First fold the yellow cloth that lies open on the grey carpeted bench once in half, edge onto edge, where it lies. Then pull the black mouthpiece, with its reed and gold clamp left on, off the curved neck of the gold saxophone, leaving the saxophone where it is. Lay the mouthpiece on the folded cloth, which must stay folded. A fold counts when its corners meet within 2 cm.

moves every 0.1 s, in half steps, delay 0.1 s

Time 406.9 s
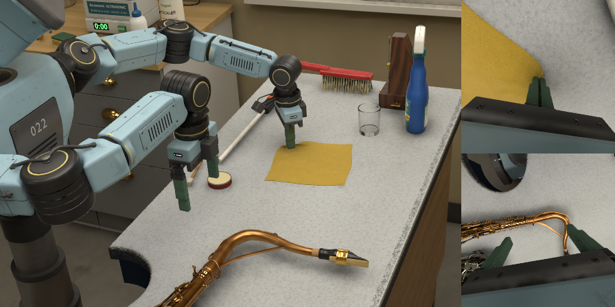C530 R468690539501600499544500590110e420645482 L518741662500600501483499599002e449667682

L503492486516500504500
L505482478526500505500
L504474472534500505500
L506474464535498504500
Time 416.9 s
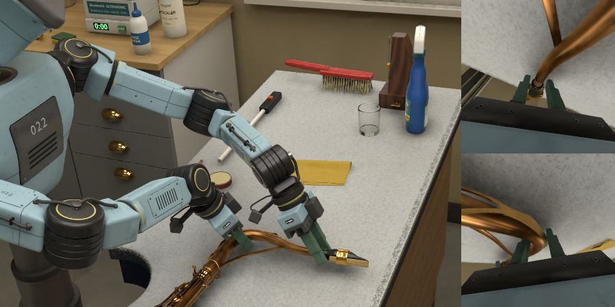C530 R487736556546587519461500592031e419671486 L527736536542585469534517593025e469689620

L501500502500500500500
hold
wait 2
L511500498
L520500495
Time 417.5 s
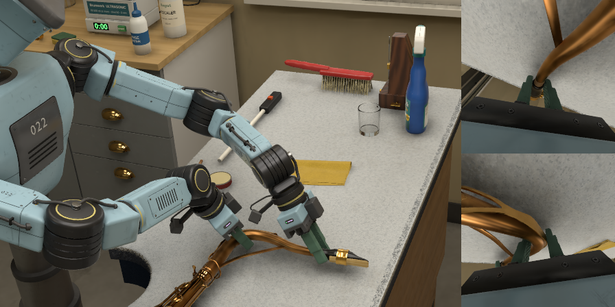C530 R487736556546587520459500591030e419671486 L526736536542585468534518592023e469689620

L528500492
L534500494
L537500492
L537500492
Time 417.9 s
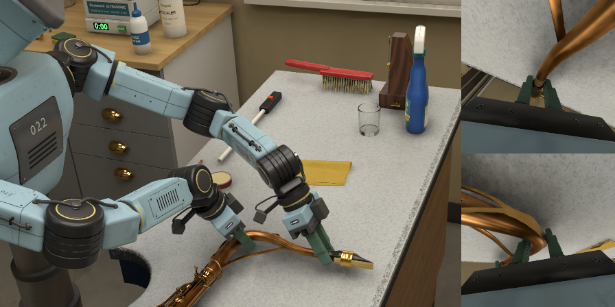C530 R488736556546586520459500591030e419671486 L529736534540586468534518592023e470688616

L531500493
L522500494
L512496493
hold
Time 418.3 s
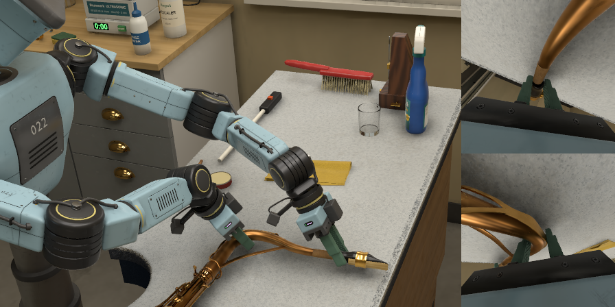C530 R487736556546587520459500591030e419671486 L536736533542585469534517592023e470686611

hold
L498500501
R497500502500504500528 L498496501
L500476500e508484505
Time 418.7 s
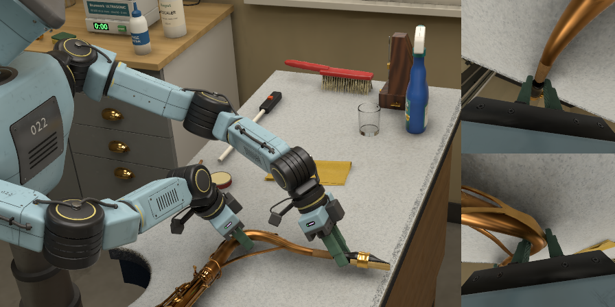C530 R487736556546587520459500591030e419671486 L537736533542585469534517592023e470686611

R498500501 L499452503503500501500
R500500500500504500500 L497440518
L492444537503498501500
L489458563503498501500
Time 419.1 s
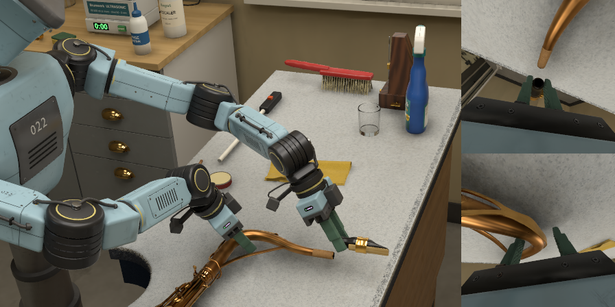C530 R487736556546587520461500592058e419671486 L536726535542586470534516593023e472682613

R498496501 L486474581505498501500
R491482496 L483486592505498501500
R480462491 L482492597505498501500
R474450488 L481496600505498501500
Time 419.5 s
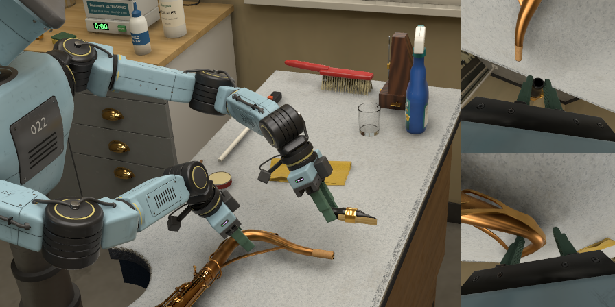C530 R486733556546587520461500592058e419670485 L532720553542587474532513594023e473681629

R468444486 L481498603505498501500e483486592
R464444480 L482500605505498501500
R460444473 L480502606505498501500
R455446464 L480502606505498501500
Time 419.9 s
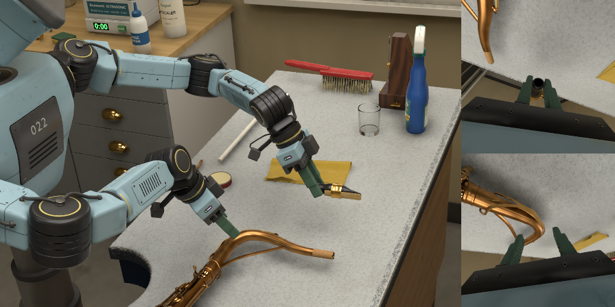C530 R478721552546586519461500592058e417663478 L528720575541588478530510595023e468679649

R452446459 L480502606505498501500
R450446456 L481502603505500501500
R451448455 L481504600504500500500
R458456462 L483506599505498501500
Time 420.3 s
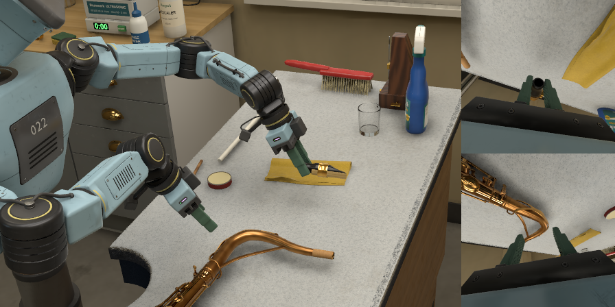C530 R468709543547586520461500592058e411655466 L523720598541589481530506595023e460674668

R468468470 L484508596505498501500
R483484484 L483510592505498501500
R494494494 L483514588505498501500
R500500500 L485522579505498501500
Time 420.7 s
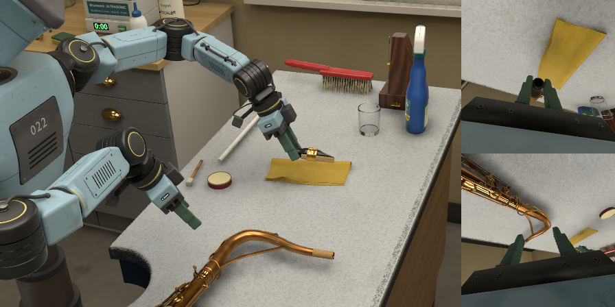C530 R462703538546586520461500592058e405651459 L519722619541590485528503596023e449666681

L488532566
L495548538503500501500
L498558513
L500550500502498499500
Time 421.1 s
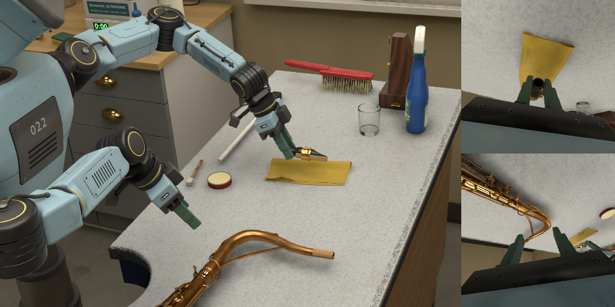C530 R462703538546586519461500592058e405651459 L517731630540591488528501596023e443660687

L500536500
L500526500
L500522500
hold
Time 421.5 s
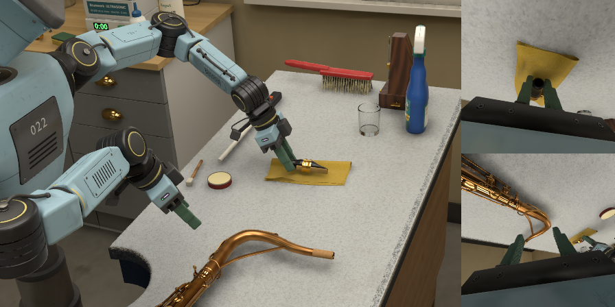C530 R462703538546586519461500592058e405651459 L517738630541591489527500596023e444664686

L499504498
hold
hold
L500502500501500502522
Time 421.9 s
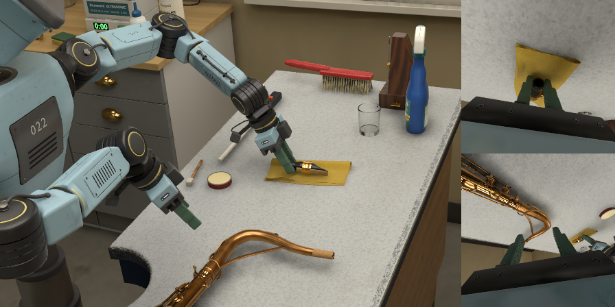C530 R462703538546586519461500592058e405651459 L517739630541590489527500596023e444664686

hold
hold
hold
L500496500
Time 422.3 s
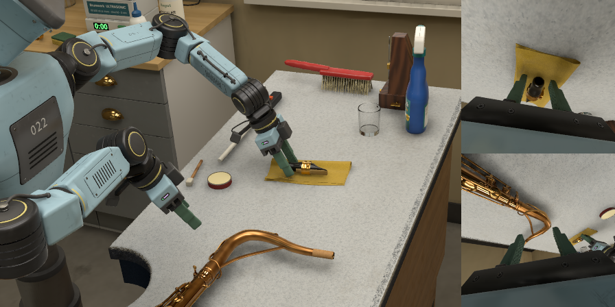C530 R462703538546586519461500592058e405651459 L517740630541591489527500596045e445665685

L497480502
L492464502
L488452503
L484446505
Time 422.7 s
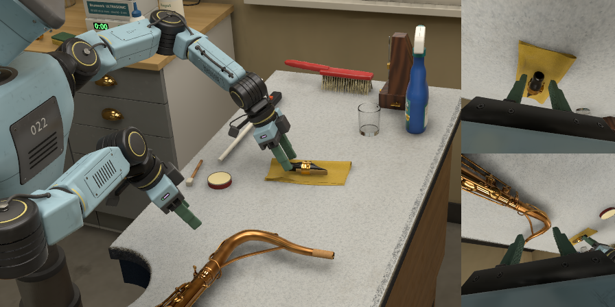C530 R462703538546586519461500592058e405651459 L516734630541591489527500596045e444662687

L475438508
L467432511
L457430514
L454432514
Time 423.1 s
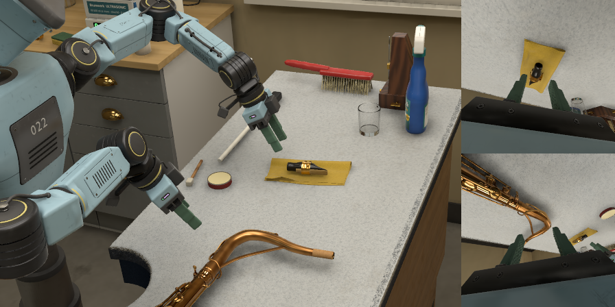C530 R462703538546586519461500592058e405651459 L510720632541591489527500596045e439654690

L462444511
L475462508500502500500e472476512
L486482504
L497494502
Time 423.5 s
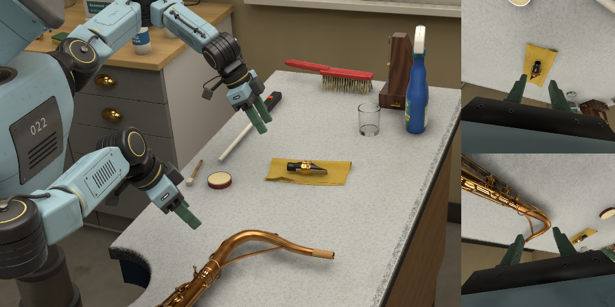C530 R462703538546586519461500592058e405651459 L503710634541591489527500596045e431645694

hold
hold
hold
hold
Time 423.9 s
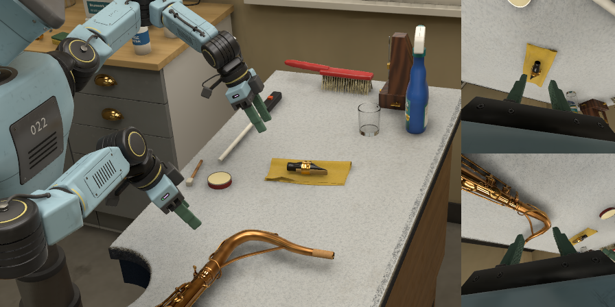C530 R462703538546586519461500592058e405651459 L502709635541591489527500596045e430644694

hold
hold
hold
hold
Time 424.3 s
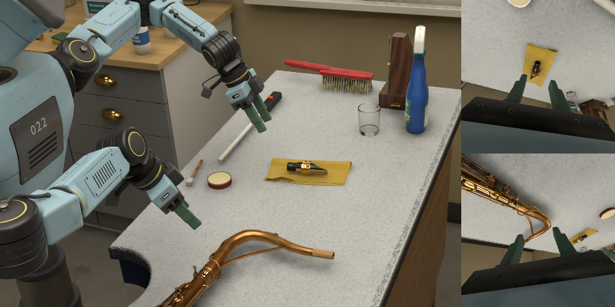C530 R462703538546586519461500592058e405651459 L502709634541591489527500596045e430644694

hold
hold
hold
hold
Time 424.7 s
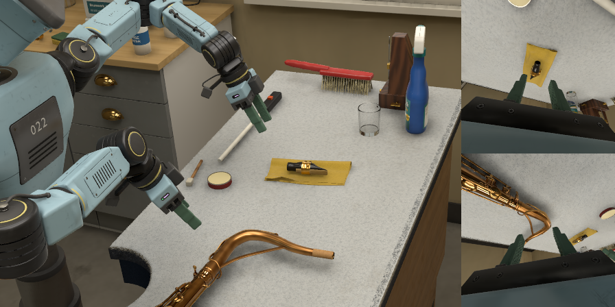C530 R462703538546586519461500592058e405651459 L502709635541591489527500596045e430644694

done
